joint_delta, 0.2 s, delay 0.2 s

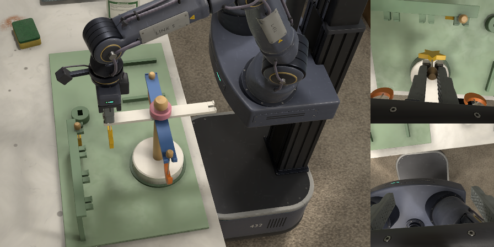R joints -46 -3 -1 105 -14 93 46, 263 -105 331, 0 0 -100, 0 -100 0, 110. L joints -17 30 -37 71 -2 79 -15, 517 337 238, 0 0 -100, 1 -100 0, 14. Torso joints 455. Camera 556 1132 1216, -16 -60 -78, -98 18 7

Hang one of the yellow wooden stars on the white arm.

L500500500500500500500525
